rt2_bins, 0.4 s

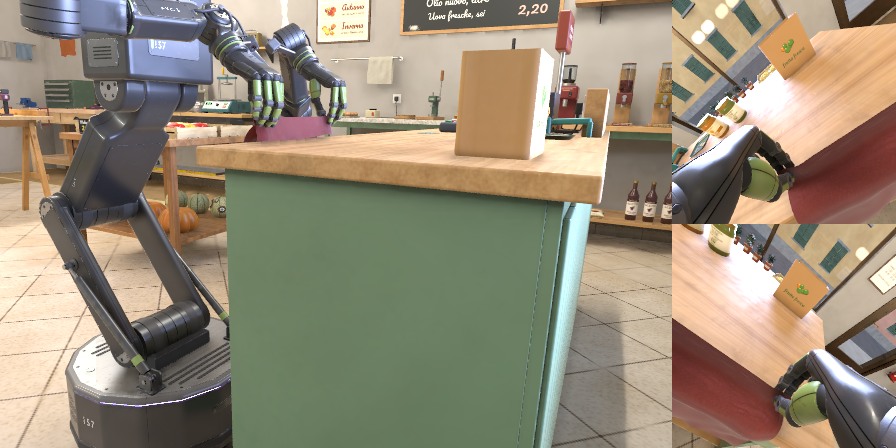R 467 -116 923, 9 1 -100, 100 0 9, 0, tips 16 39 123, 21 54 125, 4 54 124, -12 49 122, -27 51 110. L 472 120 926, 9 1 -100, -100 -1 -9, 0, tips 16 -39 124, 22 -53 126, 4 -52 125, -12 -47 122, -27 -49 110. Camera 1068 -929 948, -46 86 -23, 88 48 2

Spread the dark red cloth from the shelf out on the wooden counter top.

0 146 129 113 129 130 126 254 128 128 128 128 128 128 128 128 128 128 128 128 128 128 128 145 128 112 127 129 127 255 128 128 128 128 128 128 128 128 128 128 128 128 128 128 128
